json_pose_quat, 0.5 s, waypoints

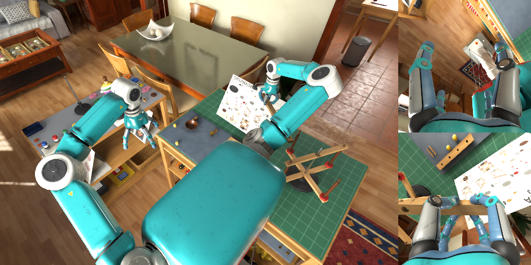R 244 -670 336, 0 -1 -100, 16 -99 1, 30, tips 0 -21 122, 22 0 122, 0 22 122, -23 0 122. L 423 -12 491, 0 0 -100, -1 -100 0, 126, tips 0 73 123, 73 0 123, 0 -73 123, -73 0 123. Base. Camera -117 231 1133, 46 -47 -76, -73 -68 -2
{"right": {"position": [0.244, -0.670, 0.336], "rotation": [0.005, 0.997, 0.083, 0.002], "gripper": 0.030, "thumb": [0.000, -0.021, 0.122], "index": [0.022, 0.000, 0.122], "middle": [0.000, 0.022, 0.122], "ring": [-0.023, 0.000, 0.122]}, "left": {"position": [0.423, -0.012, 0.491], "rotation": [0.000, -1.000, 0.003, 0.000], "gripper": 0.126, "thumb": [0.000, 0.073, 0.123], "index": [0.073, 0.000, 0.123], "middle": [0.000, -0.073, 0.123], "ring": [-0.073, 0.000, 0.123]}, "base": [0.000, 0.000, 0.000]}

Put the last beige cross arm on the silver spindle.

{"right": {"position": [0.236, -0.670, 0.339], "rotation": [0.004, 0.997, 0.083, 0.004], "gripper": 0.016, "thumb": [0.000, -0.003, 0.111], "index": [-0.007, 0.002, 0.105], "middle": [0.000, -0.007, 0.105], "ring": [0.006, 0.002, 0.105]}, "left": {"position": [0.415, -0.013, 0.497], "rotation": [0.000, -1.000, 0.003, -0.003]}, "base": [-0.100, 0.000, 0.012]}
